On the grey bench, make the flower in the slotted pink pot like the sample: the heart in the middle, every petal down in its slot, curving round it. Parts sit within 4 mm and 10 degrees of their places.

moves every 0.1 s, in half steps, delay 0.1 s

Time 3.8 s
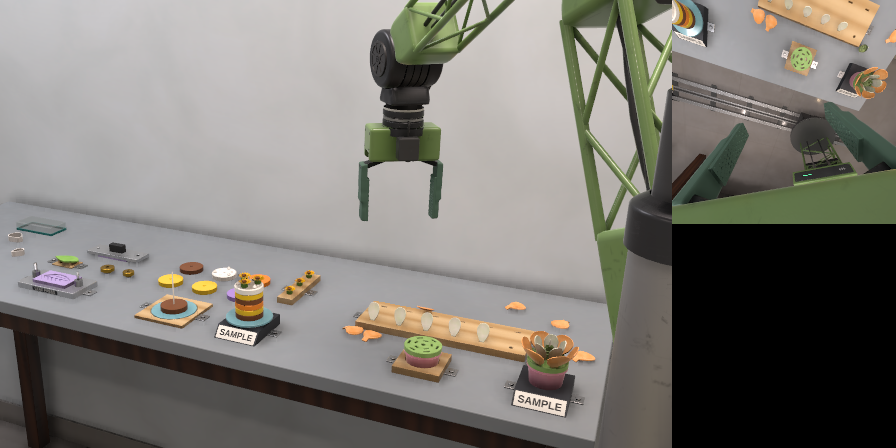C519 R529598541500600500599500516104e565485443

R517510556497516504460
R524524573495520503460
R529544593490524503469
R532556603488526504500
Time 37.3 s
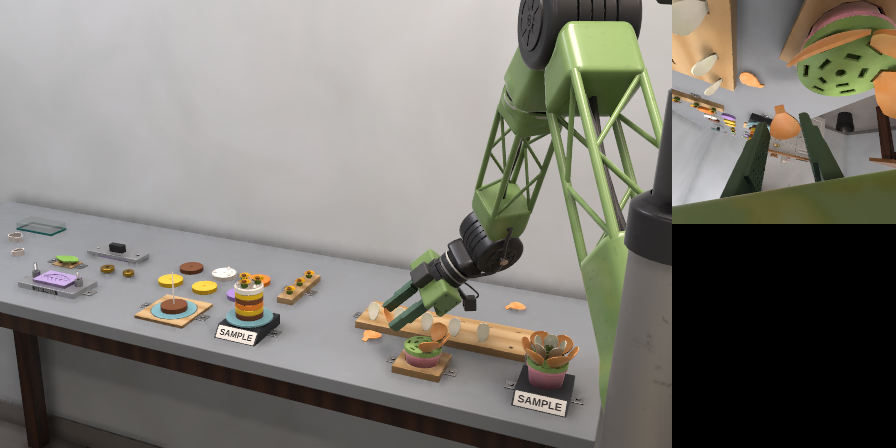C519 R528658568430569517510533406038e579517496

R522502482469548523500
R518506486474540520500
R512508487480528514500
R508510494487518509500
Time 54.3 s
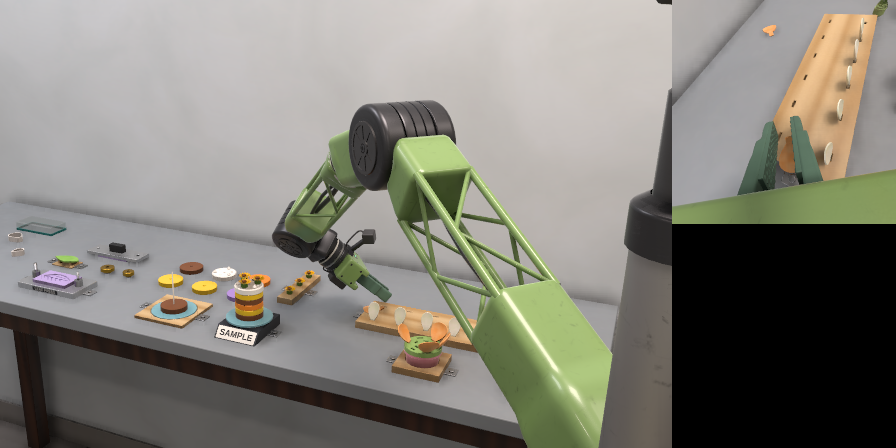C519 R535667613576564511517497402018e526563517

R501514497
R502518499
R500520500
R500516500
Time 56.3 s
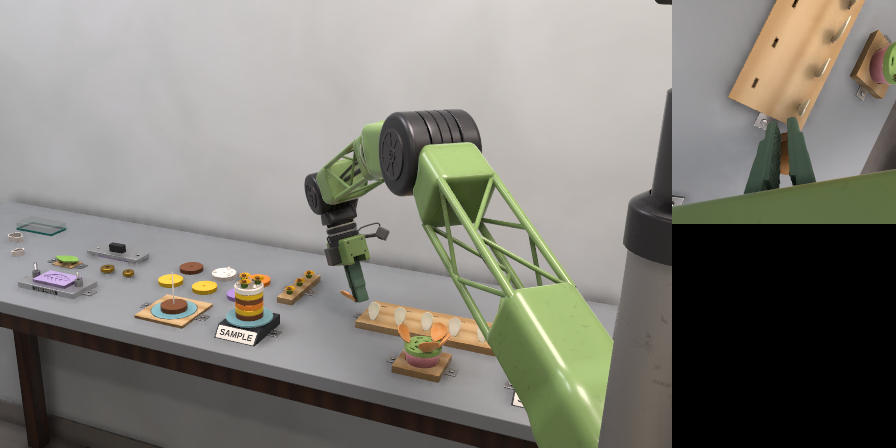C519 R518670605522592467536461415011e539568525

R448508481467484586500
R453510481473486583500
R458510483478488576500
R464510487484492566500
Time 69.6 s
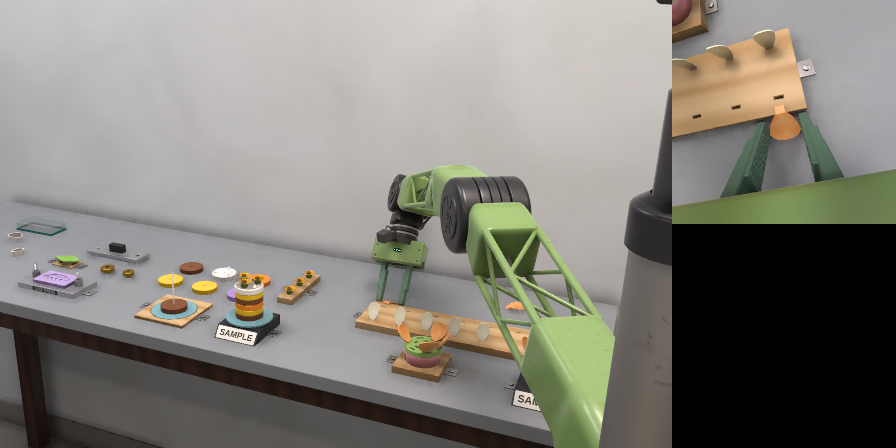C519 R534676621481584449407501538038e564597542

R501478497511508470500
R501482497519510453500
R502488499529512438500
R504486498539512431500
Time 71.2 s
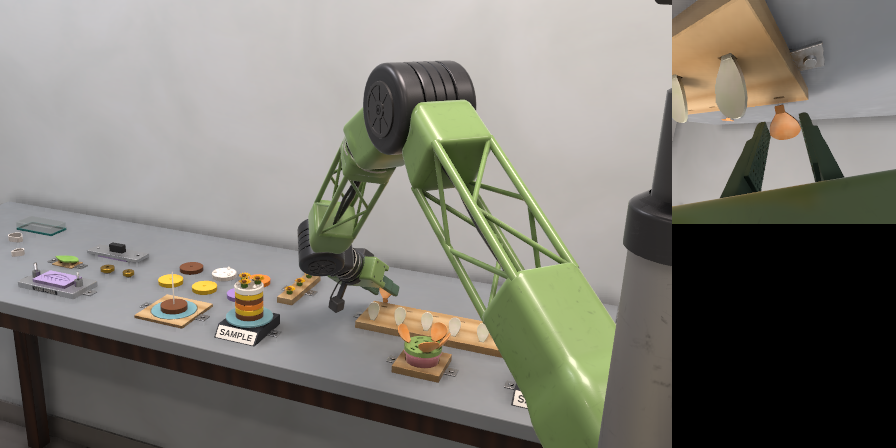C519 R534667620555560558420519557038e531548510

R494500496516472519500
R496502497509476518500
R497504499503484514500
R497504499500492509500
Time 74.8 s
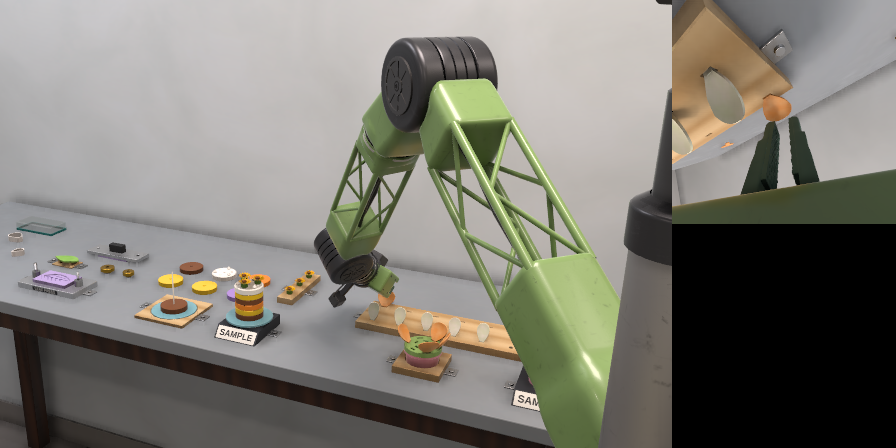C519 R533664620541559570429473565014e536540505

R503496501532576551500
R503496501534576550500
R503496501533576548500
R501500502534578545500
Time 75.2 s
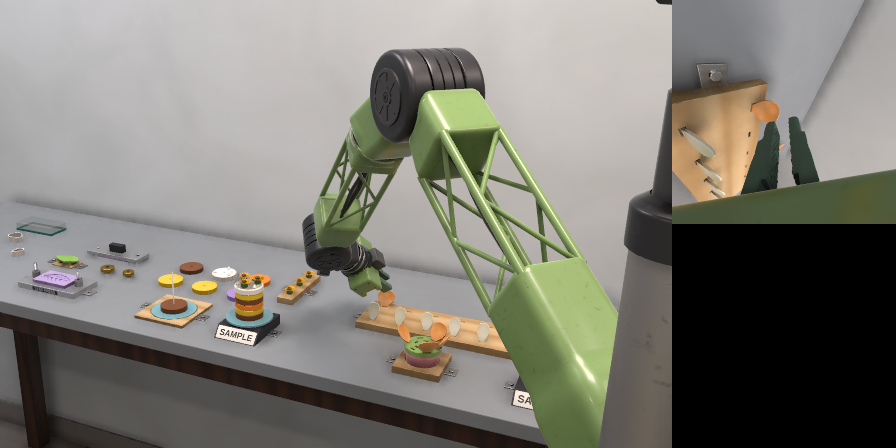C519 R534663620555562557490438577014e533544507

R502500499534580545500
R502500499533580544500
R503498501532580542500
R501502502532582540500
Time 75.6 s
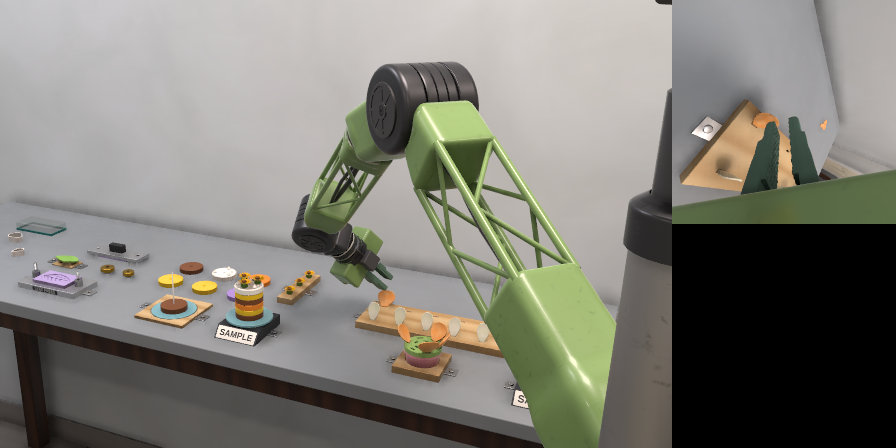C519 R534663620561570538553429545014e532549511

R500502500529584539500
R502502499526584538500
R500502500525586537500
R500504500520588535500
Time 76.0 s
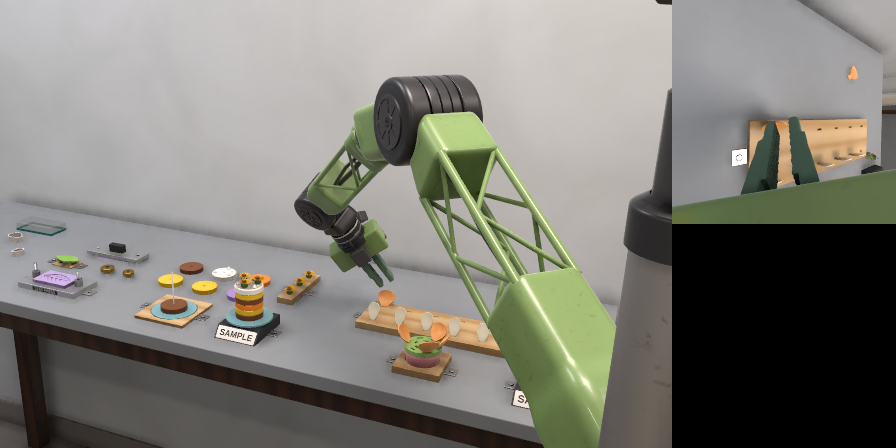C519 R534663620556581517583446485014e535554516

R500504500516590532500
R500502500512592532500
R497504499508592529500
R500506500503592528500
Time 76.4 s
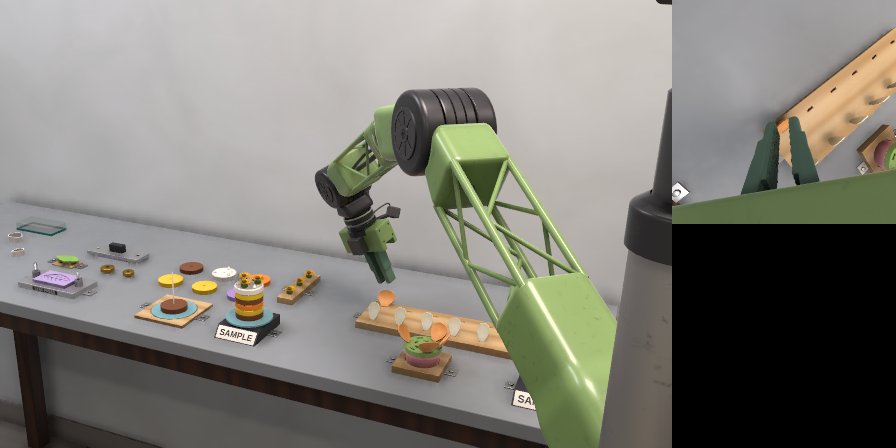C519 R534664620538592496561471426014e543559521

R497504499496592527500
R497504499489586523500
R497508499486578521500
R497508499484566517500
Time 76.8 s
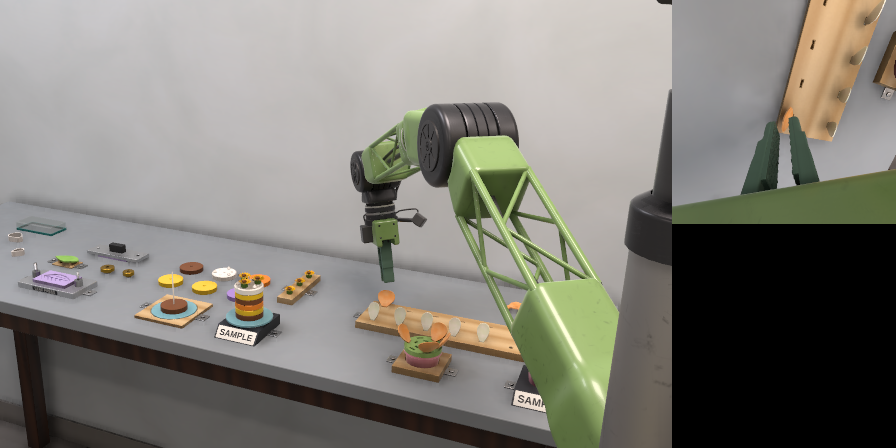C519 R533664620510597477505476403014e553566528

R501506497484554513500
R498510496487540509500
R498508496490526507500
R499506498495512503500
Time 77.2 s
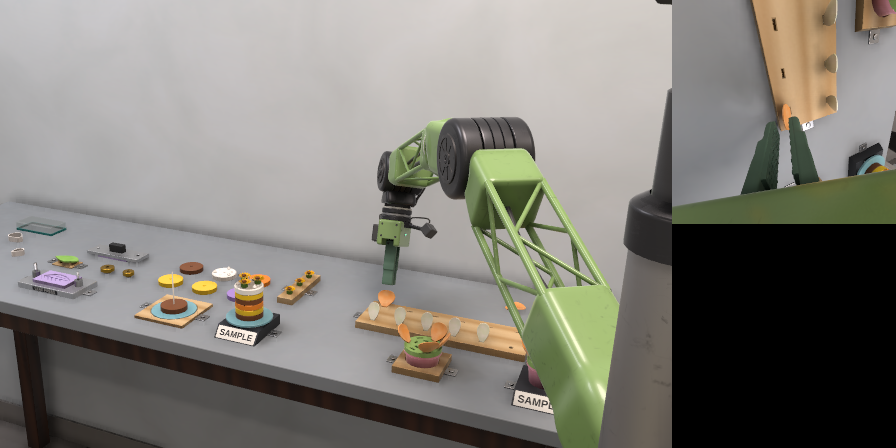C519 R533666619488594467468465412014e560571532

R500504500
hold
hold
R501510497499500503500
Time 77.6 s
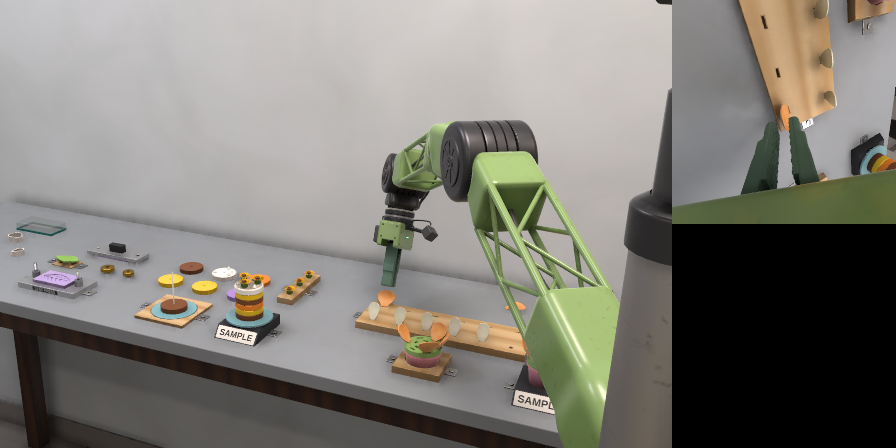C519 R532667619485593465463462415014e561572533

R499518494
R498520492
R496516493
R498512496
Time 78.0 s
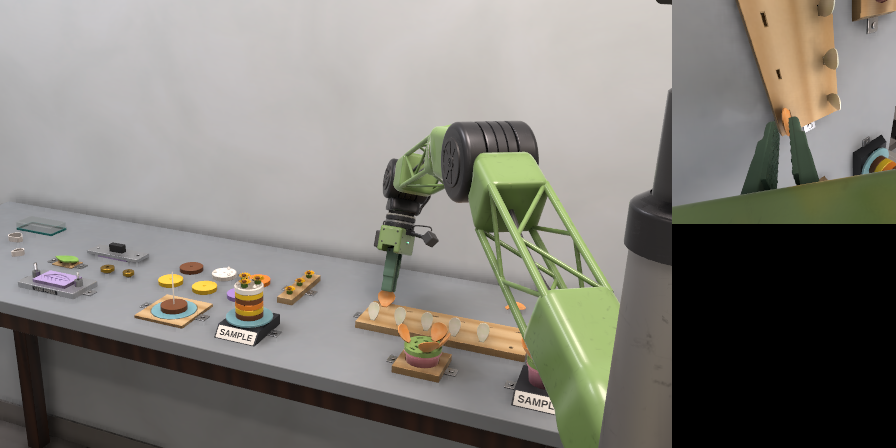C519 R532670618484592465464461415014e561572533

R499510498500502500486
R499504498
hold
hold
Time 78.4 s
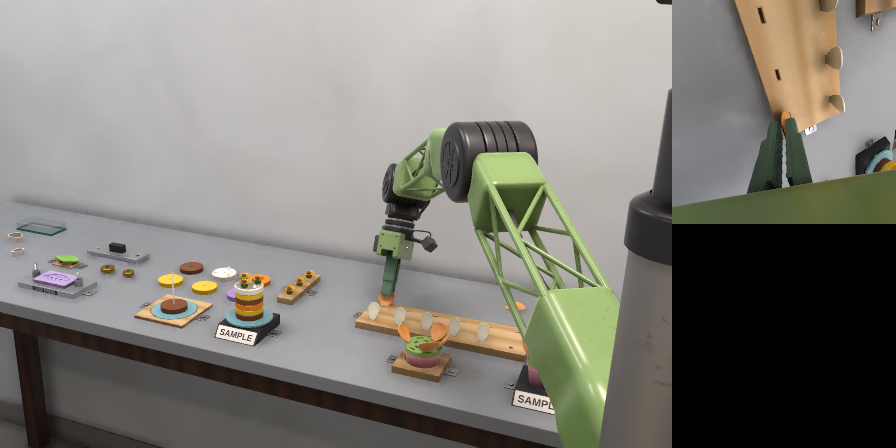C519 R532672617484592465463461415004e561573533

hold
hold
R500498500
R499482498500498500500
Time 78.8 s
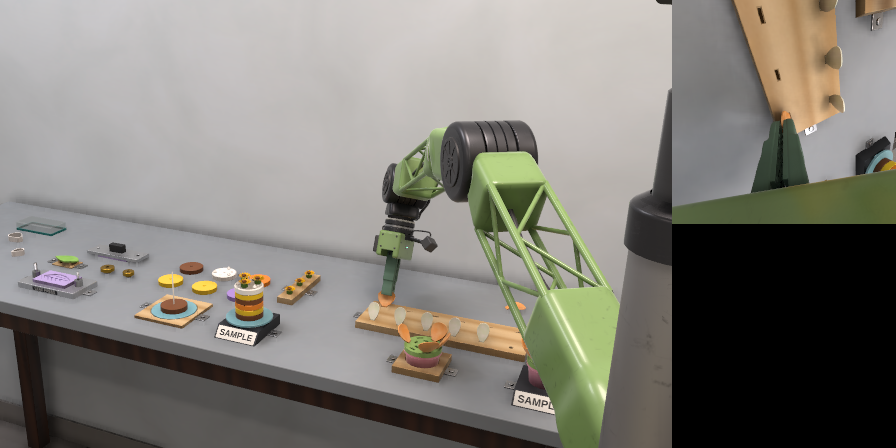C519 R532672617484592465463462415003e561572533

R500464496503494501500
R503456479509480500500
R504458460514462497500
R507460443518442495500
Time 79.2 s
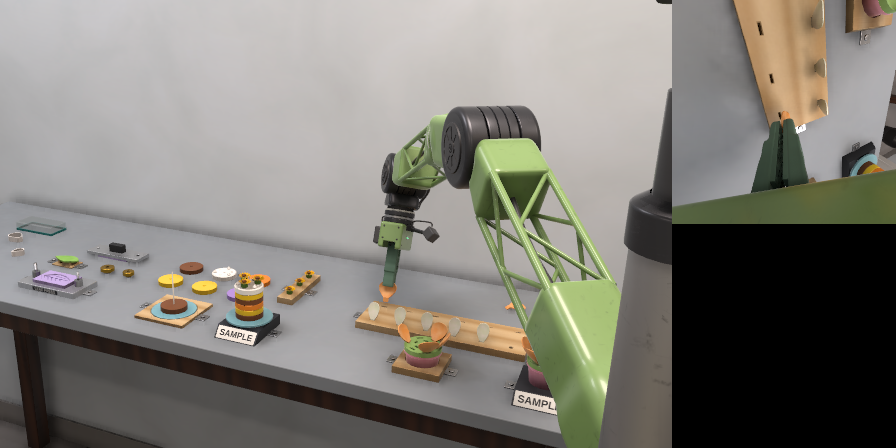C519 R532665614488594468473465410002e561566530

R509468433519428493500
R508476427516420492500
R508480427514416493500
R509484428510416493500
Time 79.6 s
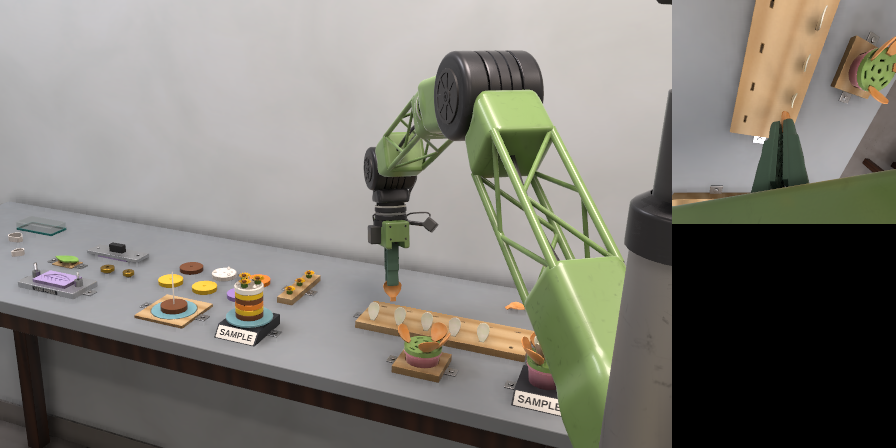C519 R534659599507598479524478405002e555545516

R508486427507416492500
R507492429504414491500
R507492429503414492500
R508494431500414491500
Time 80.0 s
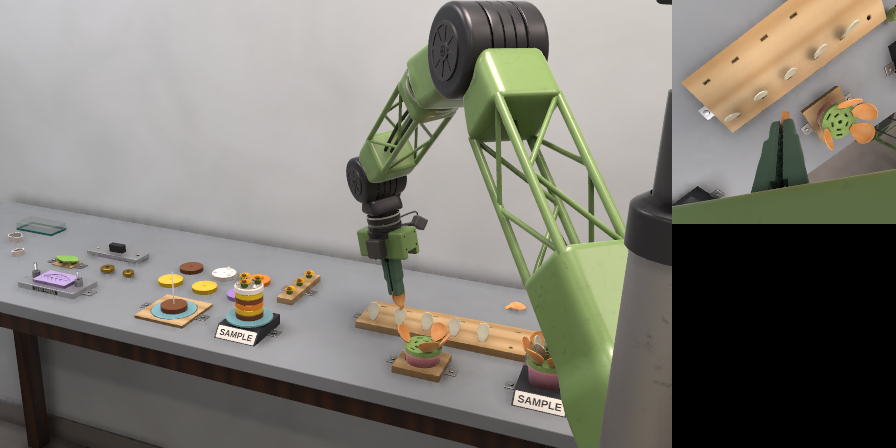C519 R535656583521598494576480438002e551528500

R505496430497414490500
R506500432495416491500
R507502434495416489500
R505504439493422490500
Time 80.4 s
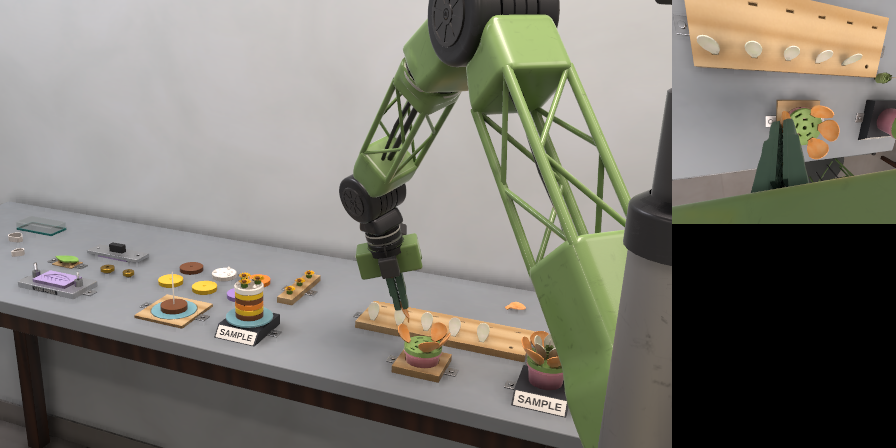C519 R537656568527596509596473498002e549515487

R503508445494430492500
R503512453493442495500
R502512461493454495500
R501518475495468494500
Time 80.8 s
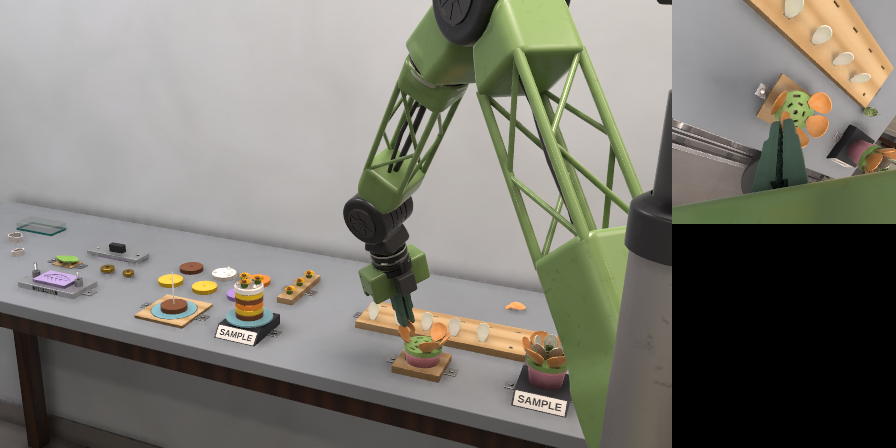C519 R538658557526595518584469545002e549508478

R501518484496480496500
R501512493497490499500
hold
hold
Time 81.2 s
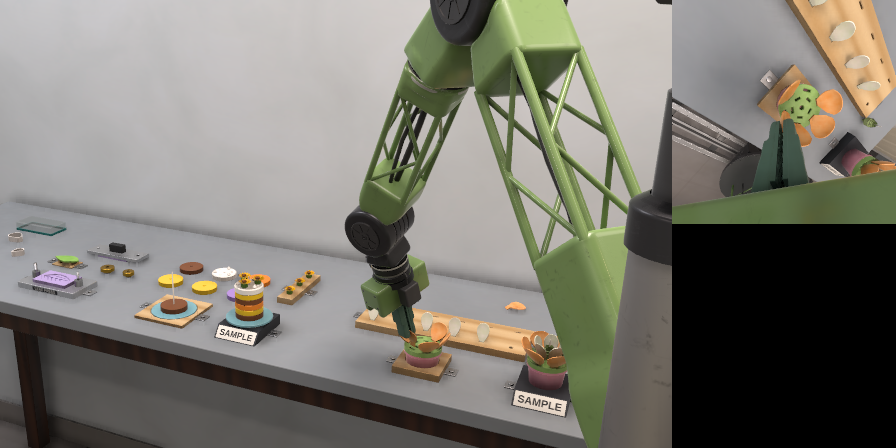C519 R538661554525595519576468557002e548508477

hold
R500502500
R500506500500502500500
R498508501
R498508501
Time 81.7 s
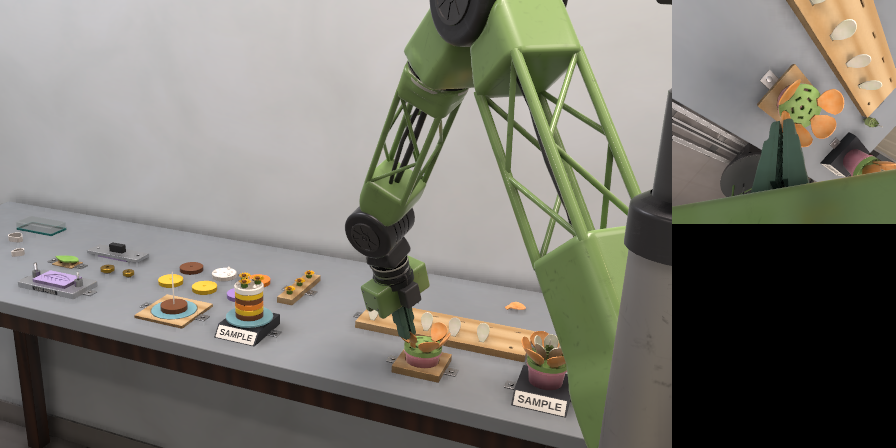C519 R538661554525595519576468556002e548508478

R500508500
R500510500
R500510500
R500506500
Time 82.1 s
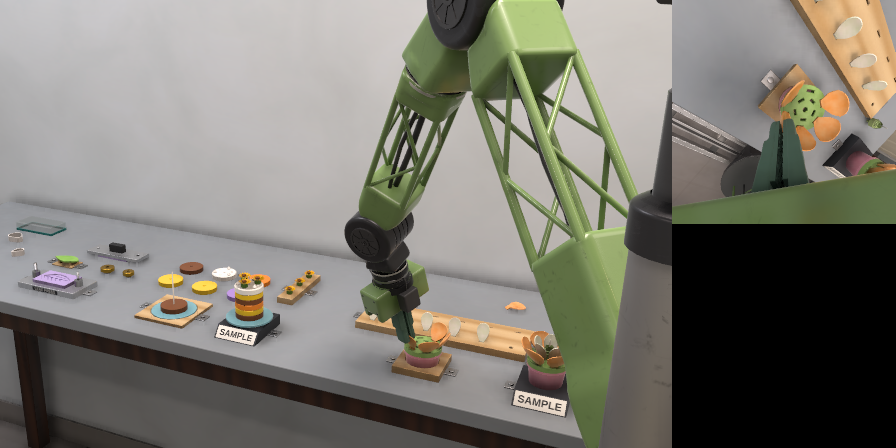C519 R538664554526595519576468556002e548510479

R500502500
hold
hold
R500500500498500501510
R500500500498500501505
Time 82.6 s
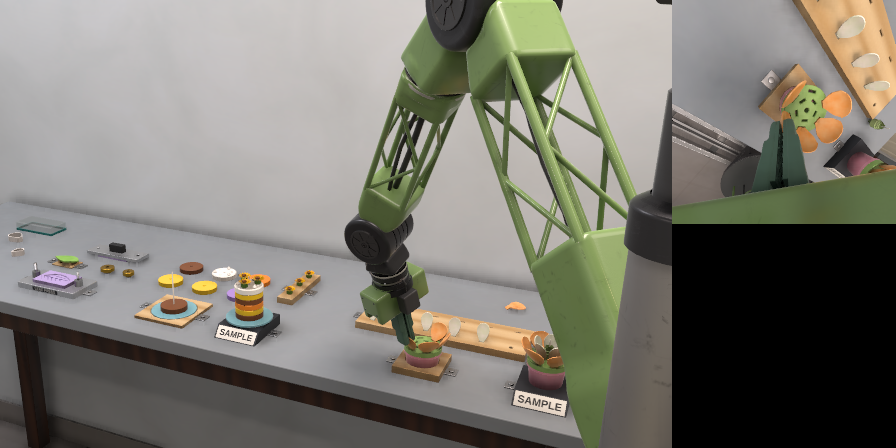C519 R537664554525595519576468556003e547510479

hold
hold
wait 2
R499496498
R499490498
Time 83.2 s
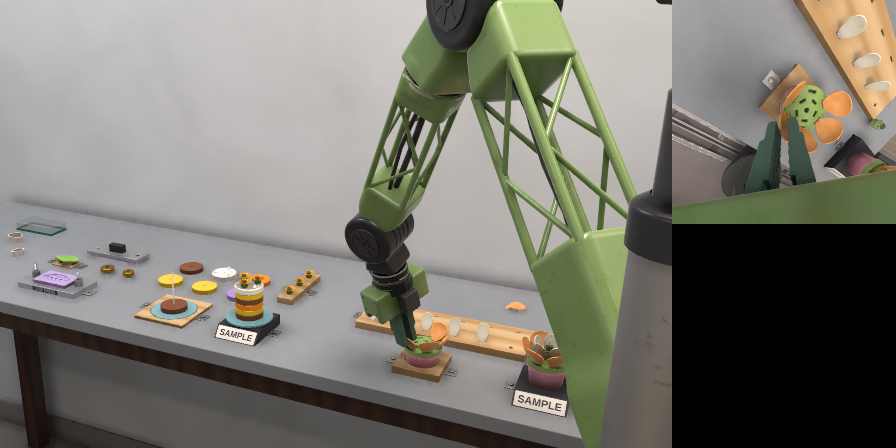C519 R538664554525595518577469556011e547510480

R499482498500500500523
R503472496500502500500
R525470496497506499500
R560476503489512496500
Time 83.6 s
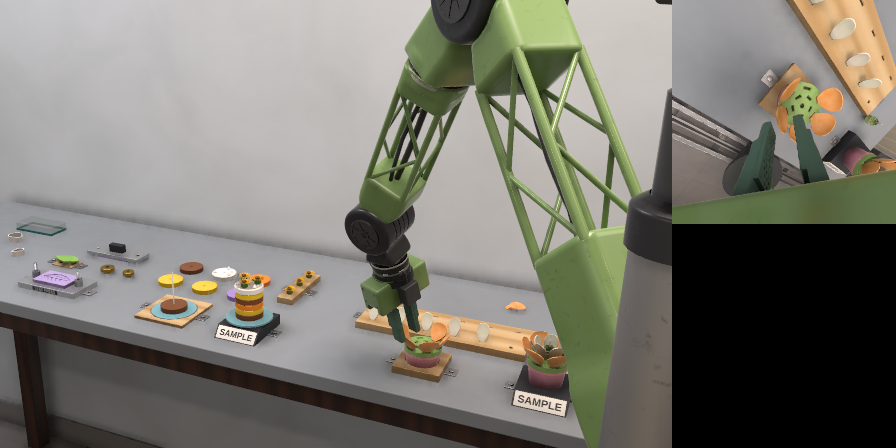C519 R538659553525595518577469556031e548508477

R593486511483516497500
R615494514479520499500
R626498515474524502500
R632506516471526506500
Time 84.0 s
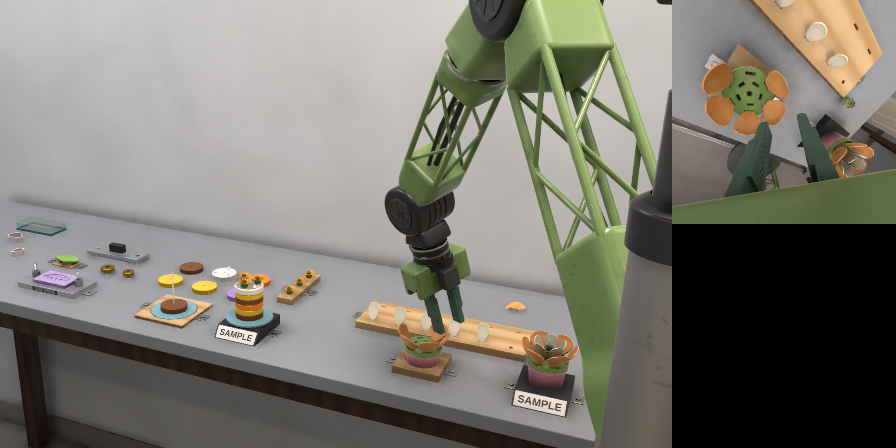C519 R560656555528596501584475549034e560507480

R627514516473524509500
R615518514476522510500
R597520514479518511500
R580524511481514512500
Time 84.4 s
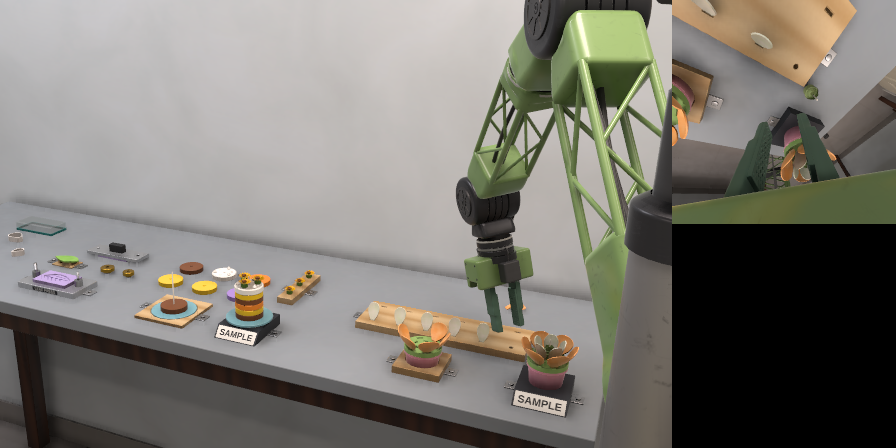C519 R586659558519596478593490536034e578514492

R557526507487510509500
R534528505491506505500
R517520503495504503500
hold
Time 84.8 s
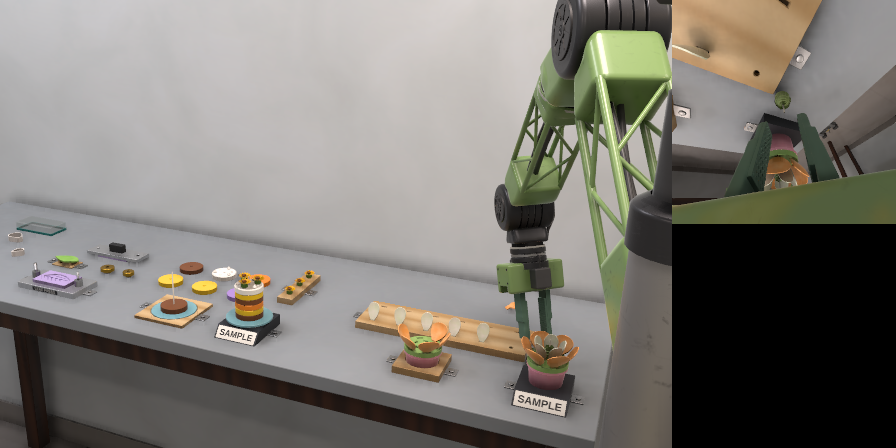C519 R597665560511594468595499530034e589521500

hold
hold
R500502500
hold
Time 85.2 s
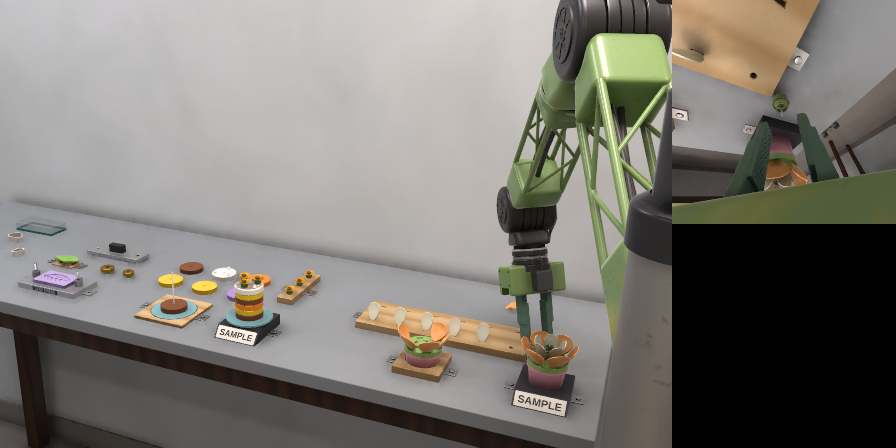C519 R597666560510594467595500530034e590522501

R500504500
R500516500
R500532500
R500538500
R500536500
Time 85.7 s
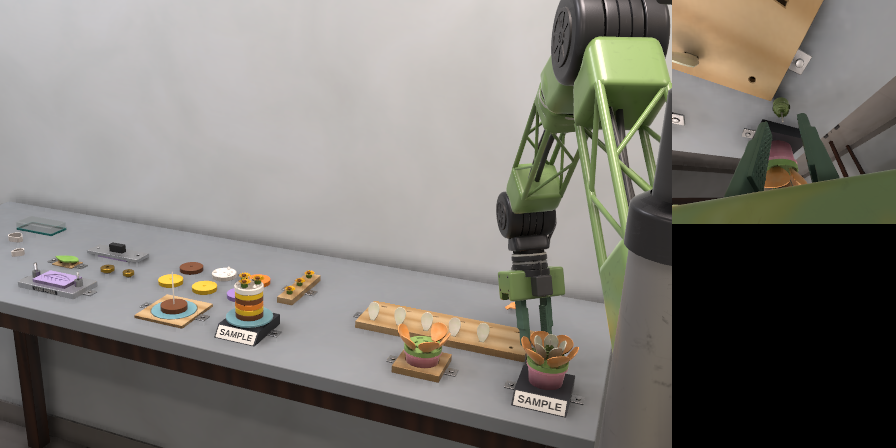C519 R597669560510594468595500530034e590524503

R500526500
R500516500500500500487
hold
R500502500
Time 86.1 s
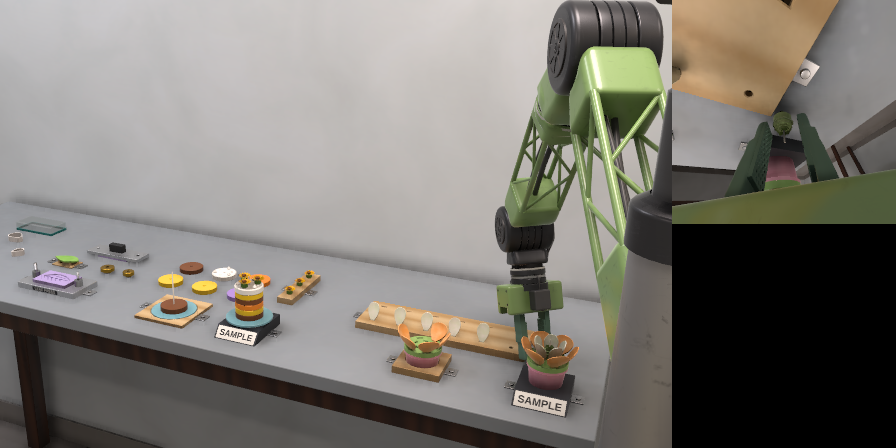C519 R597675560510594467595500530030e590527506

hold
R500498500
R498482501503498501500
R491464500504494500500
